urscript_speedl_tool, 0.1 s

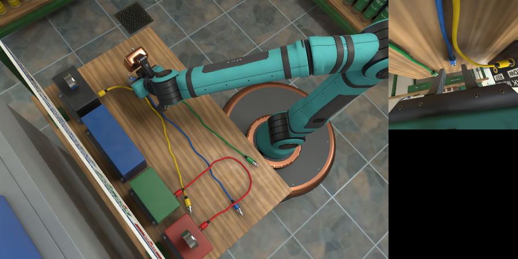R -122 949 504, -51 70 50, -71 -2 -70, 38. Camera 990, 7 94 32, 100 -8 0

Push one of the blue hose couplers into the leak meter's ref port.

speedl(in_tool([0.032, -0.004, 0.037, 0.00, 0.00, 0.00]), a=5)
rq_move(166)
